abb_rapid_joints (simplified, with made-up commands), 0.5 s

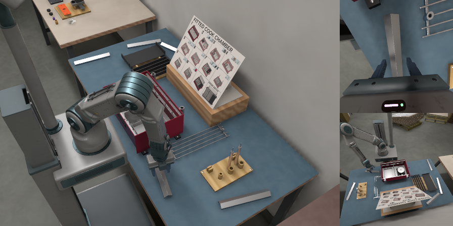R joints 62 40 23 142 -91 15 -34, 290 -198 36, 0 0 -100, 99 -16 1, 56. Torso joints 542. Base. Camera -10 -899 1252, 30 61 -74, 89 -45 0
MoveAbsJ [62.4,40.5,23.1,141.9,-91.2,14.6,-33.9], v10, fine, tool0;
g_MoveTo 55.6;
Set_torso [541.6];
Set_base [0.0,0.0,0.0];

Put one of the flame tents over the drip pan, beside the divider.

MoveAbsJ [62.5,45.0,22.7,140.8,-103.6,16.2,-22.5], v50, fine, tool0;
g_MoveTo 15.6;
Set_torso [542.4];
